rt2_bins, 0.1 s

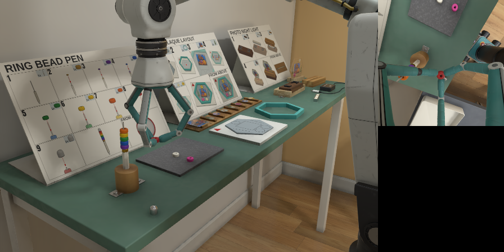R 416 200 99, 0 0 -100, -100 -6 0, 13, tips 0 -14 167, 11 7 167, -11 7 167. Camera -145 643 410, 68 -65 -34, -70 -72 0

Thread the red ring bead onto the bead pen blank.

0 137 133 138 128 128 141 255 128 128 128 128 128 128 128 128 128
